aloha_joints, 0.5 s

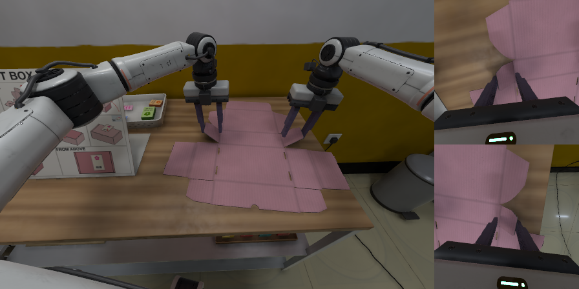R joints 93 17 -94 47 98 -88 24, 620 -157 785, -1 8 -100, 11 -99 -8, 51. L joints 88 19 -83 60 -92 92 -133, 591 126 785, 0 -8 -100, 11 -99 8, 50. Torso joints 200. Base. Head 12 46. Camera 149 16 1170, 68 14 -72, 20 -98 0
[1.541, 0.335, -1.442, 1.044, -1.598, 1.604, -2.324, 0.39, 1.628, 0.288, -1.635, 0.814, 1.716, -1.540, 0.417, 0.40, 0.200, 0.000, 0.000, 0.000, 0.201, 0.800]

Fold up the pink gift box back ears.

[1.567, 0.180, -1.417, 0.912, -1.577, 1.591, -2.301, 0.39, 1.644, 0.179, -1.600, 0.775, 1.749, -1.549, 0.488, 0.39, 0.200, 0.000, 0.000, 0.000, 0.200, 0.800]
